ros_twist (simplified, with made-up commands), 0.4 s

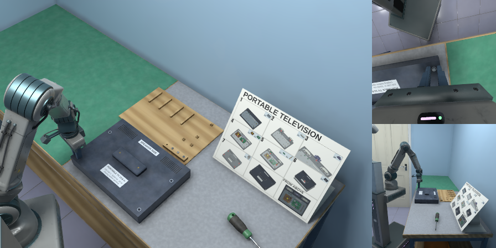R 322 -226 66, -1 0 -100, 91 42 -1, 16. Base. Camera -691 -348 1286, 63 -19 -75, -29 -96 -1

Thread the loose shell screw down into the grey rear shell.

twist: {linear: {x: 0.000, y: 0.001, z: 0.000}, angular: {x: 0.00, y: 0.00, z: 0.00}}
gripper: {position: 0.000}
cmd_vel: {linear: {x: 0.000, y: 0.000}, angular: {z: 0.000}}
